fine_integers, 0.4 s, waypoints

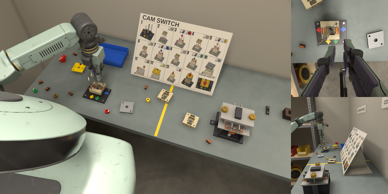R 637 61 164, 6 -1 -100, -20 -98 0, 16. Base. Camera 24 -224 885, 59 7 -80, 16 -99 2
63675,6097,16409,31184,-3122,914,1563,0,0,0

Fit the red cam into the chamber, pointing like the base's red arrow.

56811,2119,15608,29608,-10241,353,3121,-2,0,0
